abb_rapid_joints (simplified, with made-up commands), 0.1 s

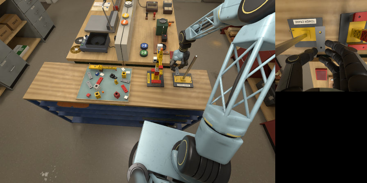R joints 5 41 18 103 -23 41 -70, 722 88 954, 0 -5 -100, -12 99 -5, 23, tips 0 -23 175, 30 20 178, 0 23 178, -30 2 175. Torso joints 569. Base. Camera 4 221 1703, 47 13 -87, 28 -96 0
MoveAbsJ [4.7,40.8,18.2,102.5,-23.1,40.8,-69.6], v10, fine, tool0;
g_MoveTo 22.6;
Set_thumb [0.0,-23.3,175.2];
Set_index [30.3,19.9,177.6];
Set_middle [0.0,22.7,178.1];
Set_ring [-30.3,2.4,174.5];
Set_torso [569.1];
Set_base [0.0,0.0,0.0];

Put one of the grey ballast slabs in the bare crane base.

MoveAbsJ [3.7,43.4,16.8,102.8,-24.5,37.7,-68.3], v300, fine, tool0;
g_MoveTo 7.6;
Set_thumb [0.0,-10.7,170.8];
Set_index [30.3,10.6,174.1];
Set_middle [0.0,10.2,174.2];
Set_ring [-30.3,2.1,174.3];
